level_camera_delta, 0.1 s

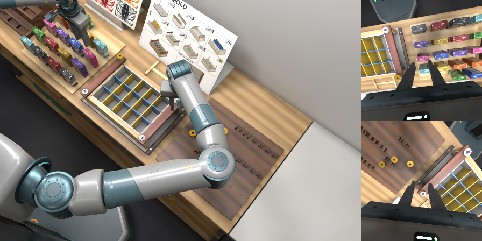R -1 1236 609, 0 100 1, -100 0 9, 41. L -394 1185 889, 0 100 -1, -76 1 65, 42. Camera 1379, 0 91 41, 100 0 0

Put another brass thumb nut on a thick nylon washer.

R542515456499505500500 L530505493501453500500
